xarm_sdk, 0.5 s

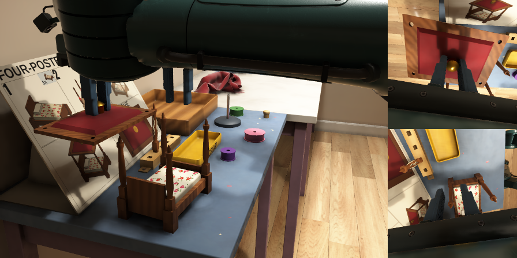R 533 -98 181, -1 1 -100, -99 -11 1, 30. L 568 106 211, 1 0 -100, 0 -100 0, 21. Base. Camera 136 566 391, 45 -83 -34, -88 -48 0
right.set_servo_cartesian([532.8, -98.1, 180.8, 179.4, 0.5, -83.7])
right.set_gripper_position(231)
left.set_servo_cartesian([568.4, 106.5, 211.4, -179.9, -0.8, 0.2])
left.set_gripper_position(159)
base.move(0.0, 0.0, 0.0)

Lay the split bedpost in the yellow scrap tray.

right.set_servo_cartesian([618.2, -137.0, 170.9, 179.5, 0.4, -80.6])
left.set_servo_cartesian([502.1, 35.6, 208.8, -180.2, -0.4, 0.6])
left.set_gripper_position(67)
base.move(-0.1, 0.0, 0.0)
